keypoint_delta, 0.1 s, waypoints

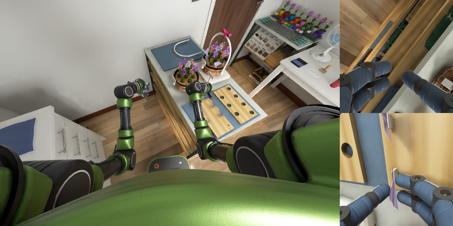R 280 709 503, 37 91 19, -81 41 -43, 6, tips 0 -16 146, 12 7 147, -12 7 147. L -163 652 499, 20 91 36, 43 -41 80, 13, tips 0 16 145, 12 -14 146, -12 -15 146. Base. Camera 804, 0 89 45, 100 0 0

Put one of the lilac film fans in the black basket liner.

R501490500493503498503497502t500510496i500495497m500495497 L500500500502498504498502497t500501500i500500500m500500500 B500500500
